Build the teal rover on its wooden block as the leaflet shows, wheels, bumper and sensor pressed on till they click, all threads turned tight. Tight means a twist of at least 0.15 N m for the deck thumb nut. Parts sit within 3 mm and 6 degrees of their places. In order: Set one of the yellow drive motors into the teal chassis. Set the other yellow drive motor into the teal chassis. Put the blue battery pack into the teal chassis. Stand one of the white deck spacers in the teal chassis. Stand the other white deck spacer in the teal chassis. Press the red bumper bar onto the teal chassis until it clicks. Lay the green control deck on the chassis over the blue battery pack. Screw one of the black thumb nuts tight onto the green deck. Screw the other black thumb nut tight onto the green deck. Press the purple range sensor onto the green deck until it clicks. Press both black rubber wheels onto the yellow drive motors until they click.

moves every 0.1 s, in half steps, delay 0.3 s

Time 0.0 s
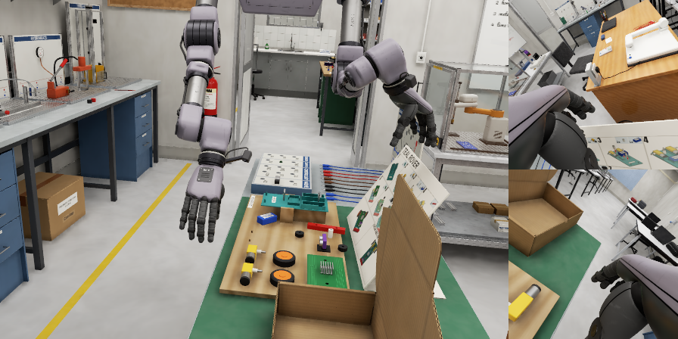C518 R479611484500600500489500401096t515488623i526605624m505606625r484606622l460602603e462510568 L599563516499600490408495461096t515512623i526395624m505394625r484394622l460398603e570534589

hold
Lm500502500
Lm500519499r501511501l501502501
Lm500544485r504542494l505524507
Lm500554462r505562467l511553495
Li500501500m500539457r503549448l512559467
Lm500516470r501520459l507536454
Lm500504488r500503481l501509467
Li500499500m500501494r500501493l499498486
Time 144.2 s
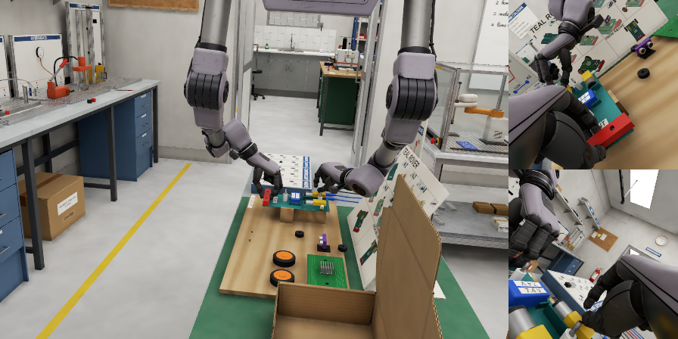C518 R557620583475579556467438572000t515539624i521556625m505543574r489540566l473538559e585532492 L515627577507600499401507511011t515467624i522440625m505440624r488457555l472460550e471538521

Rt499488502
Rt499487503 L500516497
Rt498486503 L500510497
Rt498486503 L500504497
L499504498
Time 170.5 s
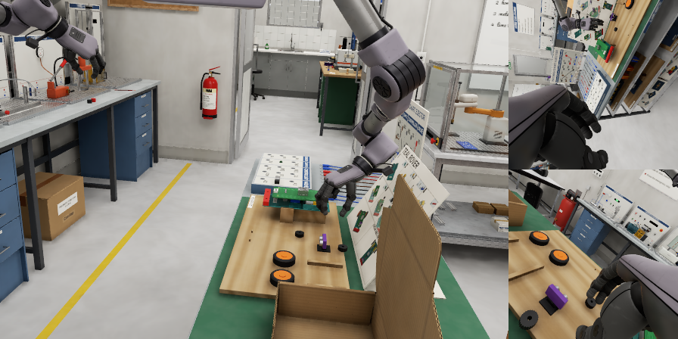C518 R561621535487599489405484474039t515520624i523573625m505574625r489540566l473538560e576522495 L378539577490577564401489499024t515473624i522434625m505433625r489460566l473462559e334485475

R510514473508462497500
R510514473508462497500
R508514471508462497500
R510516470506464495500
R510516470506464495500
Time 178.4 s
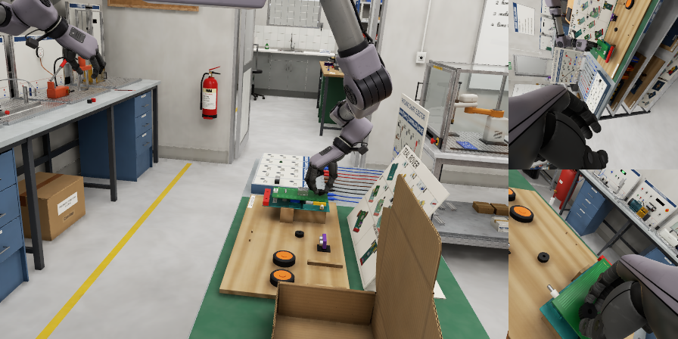C518 R556619573501600499400501499018t515529624i522562626m505561625r488543556l472540551e569528508 L378539577491577564401489499024t515473624i522434625m505433625r489460566l473462559e334485475

R500502500500590500500
R499502498502590499500
R499502498502590499500
R499502498502588499500
R500502500502584499500
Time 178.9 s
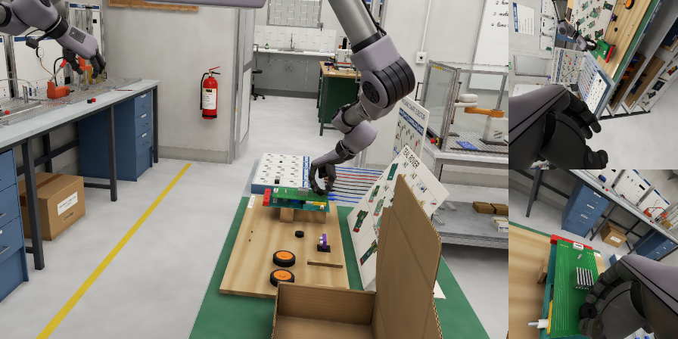C518 R556619573500600499425501567018t515529625i522562626m505561625r488543556l472540551e571525493 L378539577491577564401489499024t515473624i522434625m505433625r489460566l473462559e334485475

R499502498502582499500
R497502500503580498500
R497502500500582497500
R497502500500586497500i499488496m500496499
R498502501500590497500
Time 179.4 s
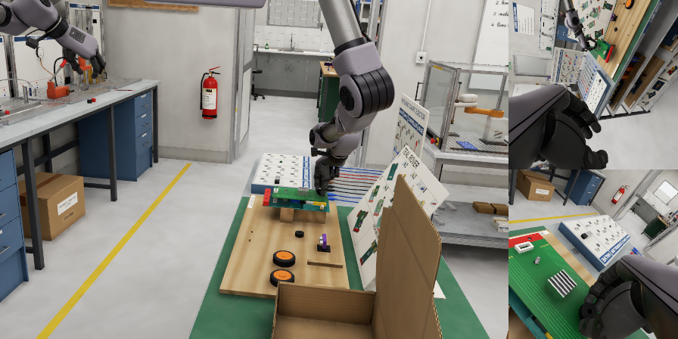C518 R557619573499600499493501600018t515529625i522562626m505561625r488543556l472540551e556529480 L378539577490577564401489499024t515473624i522434625m505433625r489460566l473462559e334485475

R498502501500592497500
R498502501502592499500
R498502501500592500500
R498502501499590498500
R498502501499590498500
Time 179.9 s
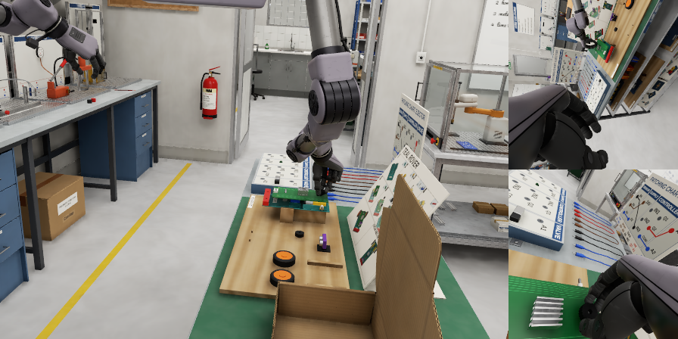C518 R557619573500600500571500571018t514528624i522562625m505561625r488543556l472540551e537536483 L378539577490576564401489498024t515473624i522434625m505433625r489460566l473462559e334485475

R498502501497590500500
R498502501497590500500
R498500501497590500500
R498502501497590500500t505518495
R498502501498590501500
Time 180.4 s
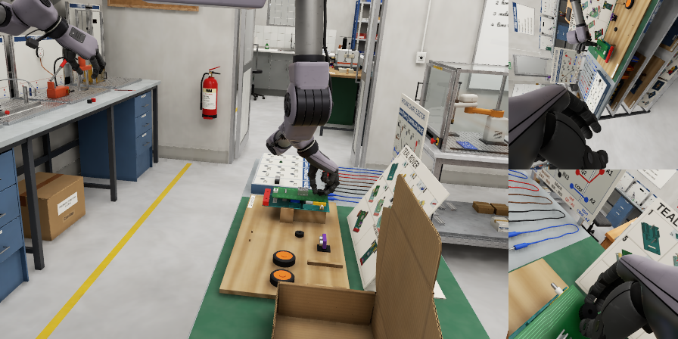C518 R557619573499600501600501497018t514528624i522562625m505561625r488543556l472540551e528540499 L378539577490576564401489498024t515473624i522434625m505433625r489460566l473462559e334485475

R498500501498590501500
R498500501498590501500
R501502502497590500500
R501500502497572500500t502509498i499494498m500498499
R501500502498534501500t499500500i500500501m500500501
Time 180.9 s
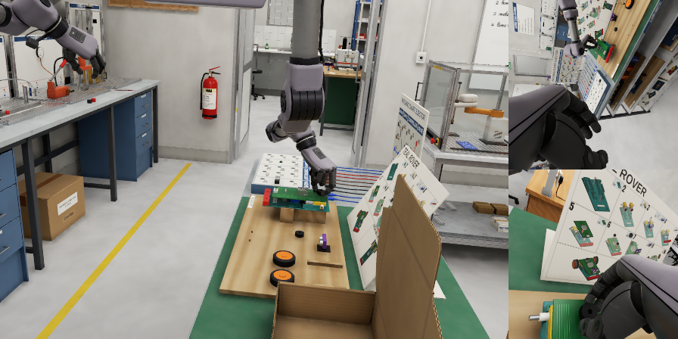C518 R556619573500600501567501426018t515528625i522562625m505561625r488543556l472540551e530540518 L378539577490576564401489499024t515473624i522434625m505433625r489460566l473462559e334485475

R500498500498500501500t500499500i500501500m500501500
R498492501498476501500
R498492501498450501500t501500499i500501499m500501499
R500494500500422500500t500499500m500501500
R498496501501404502500t500496500i500504500m500505500
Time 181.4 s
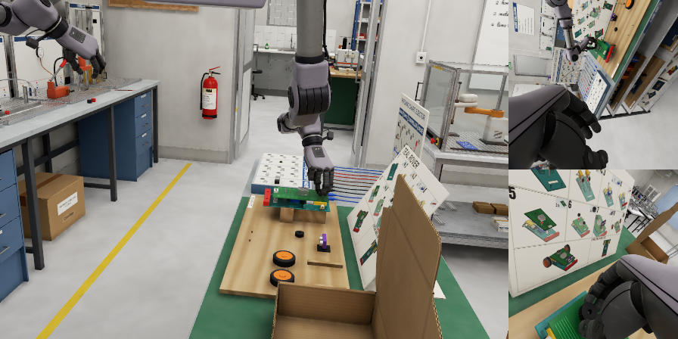C518 R556619573500600500537500407021t515526625i522564626m505562626r488543556l472540551e533539523 L378539577490577564401489499024t515473624i522434625m505433625r489460566l473462559e334485475

R497498500500396500500t500497500i500505500m500506500r500498505l500499504
R500498500502394499500t500499500i500503500r500497506
R499500498502394499500t500501500r500498507l500499504
R499500498502394499500r500500505l500499504
R497500500503394500500t500501500r500500504l500499504
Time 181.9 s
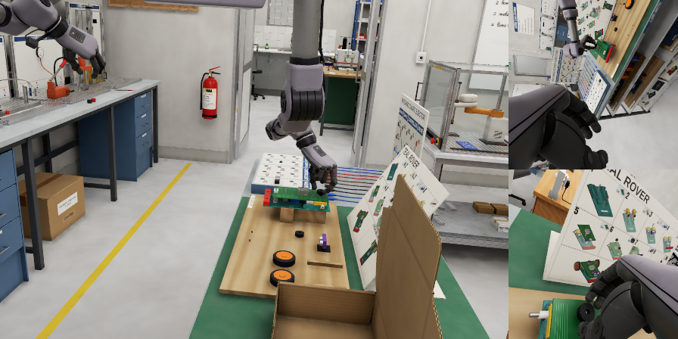C518 R556617574499600499591500458030t515524624i522569626m505567625r488541559l472539553e528541506 L378539577490577564401489499024t515473624i522434625m505433625r489460566l473462559e334485475

R499500498503396500500l500499503
R502500499503394500500
R500500497501396502500l500500501
R499500498501396502500
R500498500501400502500
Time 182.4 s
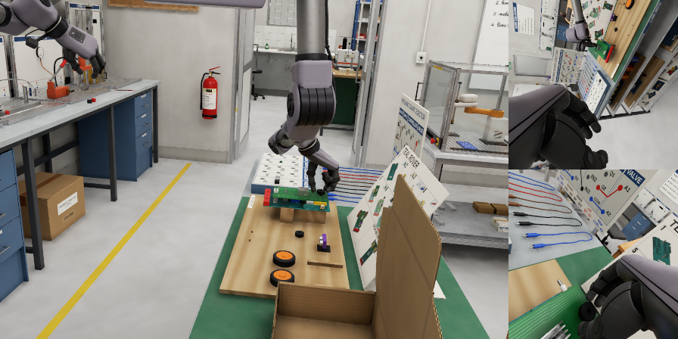C518 R556617573500600499587500550029t515525625i522569625m505569625r489540566l473538559e535537484 L378539577491577564401489499024t515473624i522434625m505433625r489460566l473462559e334485475

R500498500501408502500
R503498500501412502500
R502500499502418503500
R503500500501420502500
R502500499500418503500
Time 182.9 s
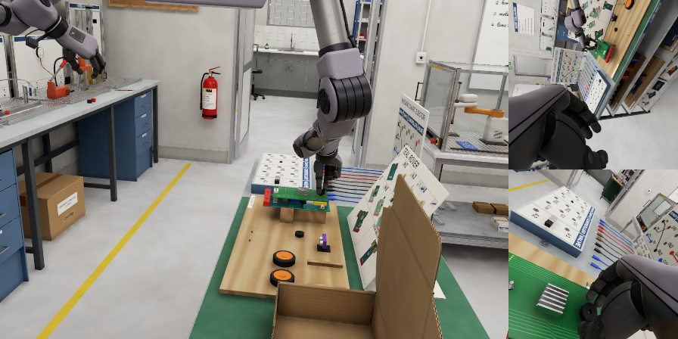C518 R556617573501600499516501599029t515525625i522569625m505569625r489540566l473538559e551530478 L378539577491577564401489499024t515473624i522434625m505433625r489460566l473462559e334485475

R500498500500414503500
R500496503500410503500
R500498503498402501500
R500496503498398504500
R500498503498394504500
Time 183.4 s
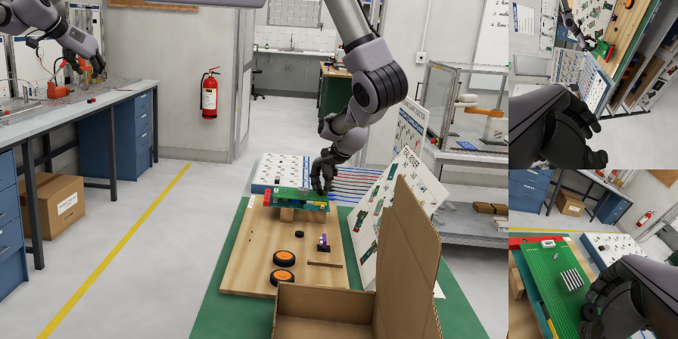C518 R556618573502600500444501583029t515525625i522569625m505569625r489540566l473538559e570524488 L378539577491577564401489499024t515473624i522434625m505433625r489460566l473462559e334485475

R501498502498394504500
R498500501497396502500
R500502500497402500500
R498506501498424501500
R498508501496454501500
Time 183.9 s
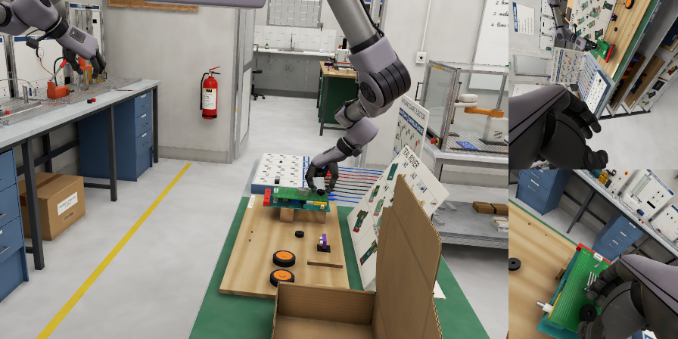C518 R557618573501600501400501506029t515525625i522569625m505569625r489540566l473538559e570528509 L378539577490576564401489498024t515473624i522434625m505433625r489460566l473462559e334485475

R500506500497478500500
hold
hold
Rt500503500i500497500m500499501
Rt500506500i499495500m500496501
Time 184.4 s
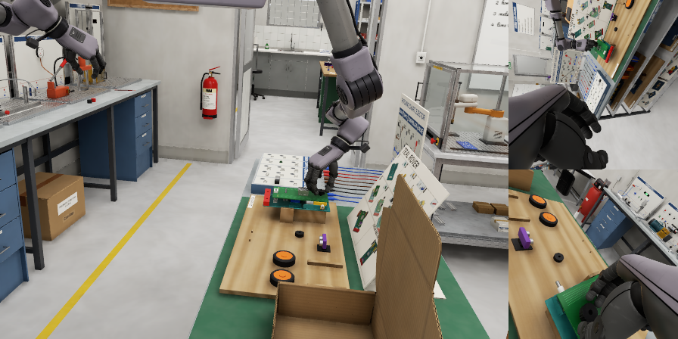C518 R556619573500600501409500459029t515525625i522569625m505568625r489540566l473538559e562531518 L378539577490576564401489499024t515473624i522434625m505433625r489460566l473462559e334485475

Ri499495500m500496500
Rt500500499i499494500m500494500
Rt500499500i499494500m500494500
Rt500505499i500498499m500499499
Rt501514497i500497498m500498498r500500498l500500499
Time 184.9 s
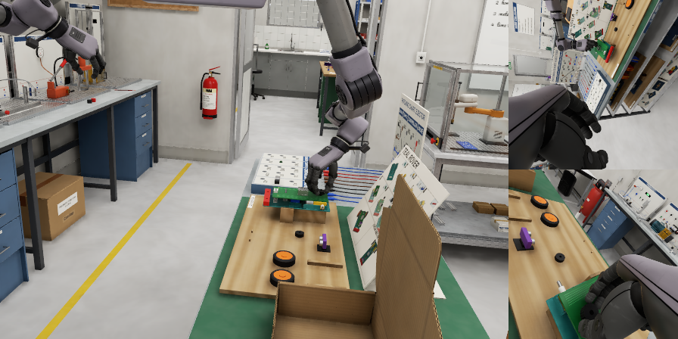C518 R557619573500600500409500459022t515528625i522564626m505564626r489540566l473538559e562531519 L378539577490577564401489499024t515473624i522434625m505433625r489460566l473462559e334485475

Rt502520495i500495498m500495497r500500497l500500497
Rt502519495i499492498m500493497r500500497
Rm500492497r500500497l500500498
Ri499491497r500500497l500500498
Rr500500497l500500498
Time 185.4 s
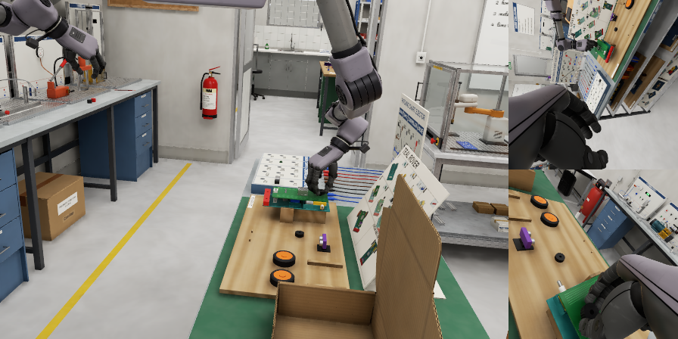C518 R556619573500600500409500459018t515530624i522563625m505563625r489540563l473538557e562531519 L378539577490577564401489499024t515473624i522434625m505433625r489460566l473462559e334485475

Rr500501497l500500498
R500502500500508500500
R498502501500538500500r500501498l500501498
R497500500500570500500
R499502498500586500500
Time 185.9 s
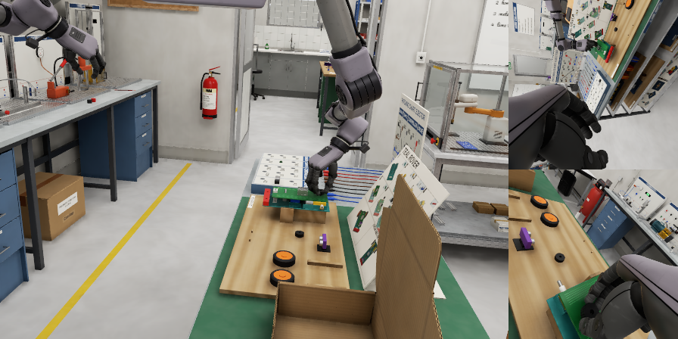C518 R556619573500600500409500459018t515530625i522562625m505563625r488541559l473538554e562531518 L378539577490577564401489499024t515473624i522434625m505433625r489460566l473462559e334485475

R499502498500590500500r500501499l500501498
R499500498501592502500
R499502498501592502500
R499502498501590502500
R497502500502590499500
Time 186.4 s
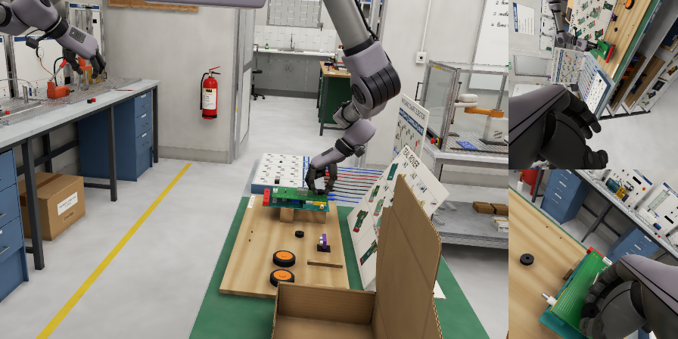C518 R556619573501600499403501523018t515530624i522562625m505563625r488542557l472539552e571526502 L378539577491577564401489499024t515473624i522434625m505433625r489460566l473462559e334485475

R497502500502590499500
R499502498502590499500
R500502500502586499500
R498502501502584499500
R498502501502580499500
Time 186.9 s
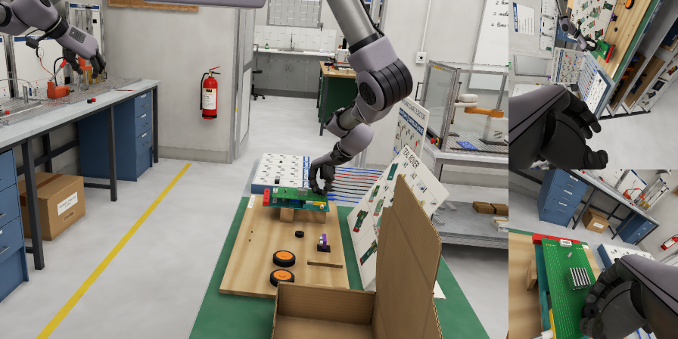C518 R556619573500600499449501586018t515530624i522562625m505563625r488542556l472540551e565527485 L378539577491577564401489499024t515473624i522434625m505433625r489460566l473462559e334485475

R497502502502580499500
R497502502502582499500
R498502501500586497500
R498502501500590497500
R500502503502588499500
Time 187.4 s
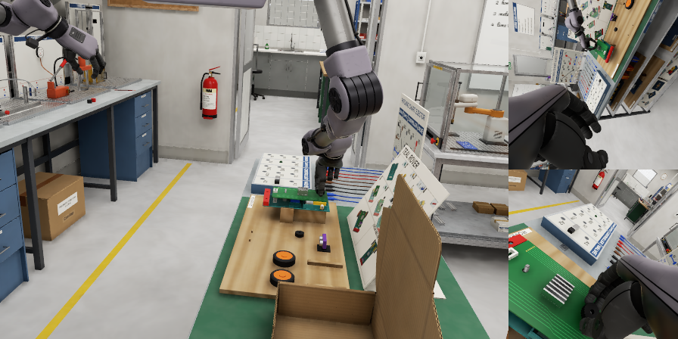C518 R556619574499600499512501599018t515530624i522562625m505563625r488542556l472540551e550531479 L378539577490577564401489499024t515473624i522434625m505433625r489460566l473462559e334485475

R500502503502588499500
R500502503499590498500
R501502502499590498500
R501502502499590498500
R501502502499588498500
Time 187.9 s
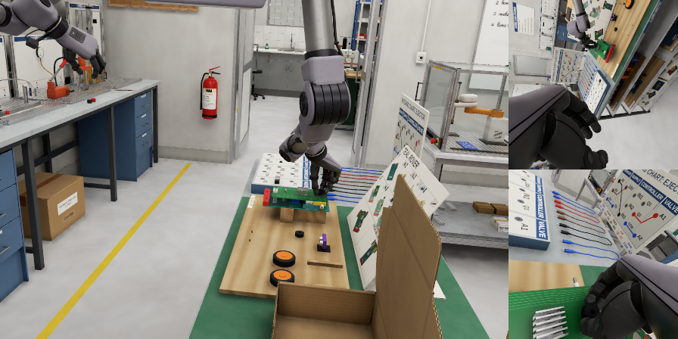C518 R556619574499600501583500555018t514530624i522562625m505563625r488542556l472540551e533538487 L378539577490576564401489498024t515473624i522434625m505433625r489460566l473462559e334485475

R501502502497590500500
R500502500497590500500
R500502500497588500500
R500502500500588500500
R502502499500590500500
